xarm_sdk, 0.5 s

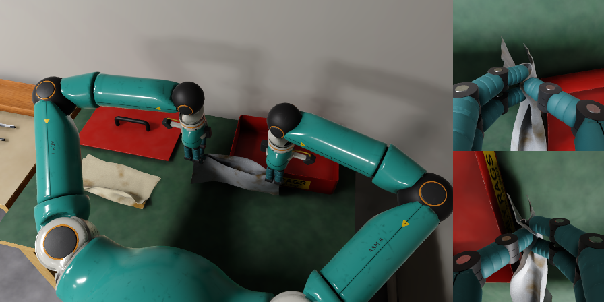R 471 -109 147, 18 0 -98, -98 0 -18, 0, tips 0 -5 143, 12 9 146, -12 8 146. L 470 106 145, 18 0 -98, 98 0 18, 0, tips 0 4 143, 12 -8 146, -12 -9 146. Base. Camera -141 -179 924, 62 21 -75, 33 -94 1
right.set_servo_cartesian([471.3, -109.3, 147.5, -169.6, 0.2, -90.0])
right.set_gripper_position(0)
right.move_thumb(0.0, -4.7, 143.0)
right.move_index(11.5, 9.0, 146.4)
right.move_middle(-11.5, 8.2, 145.7)
left.set_servo_cartesian([470.1, 105.5, 144.8, 169.7, -0.1, 90.0])
left.set_gripper_position(0)
left.move_thumb(0.0, 4.4, 142.9)
left.move_index(11.5, -8.1, 146.0)
left.move_middle(-11.5, -8.5, 146.2)
base.move(0.0, 0.0, 0.0)

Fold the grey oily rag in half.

right.set_servo_cartesian([406.4, -108.9, 74.6, -172.3, 0.3, -90.0])
right.move_thumb(0.0, -2.5, 142.6)
right.move_index(11.5, 4.9, 144.8)
right.move_middle(-11.5, 4.4, 143.9)
left.set_servo_cartesian([404.8, 105.2, 72.3, 172.4, 0.1, 89.9])
left.move_thumb(0.0, 2.6, 141.7)
left.move_index(11.5, -4.4, 144.5)
left.move_middle(-11.5, -3.5, 144.1)
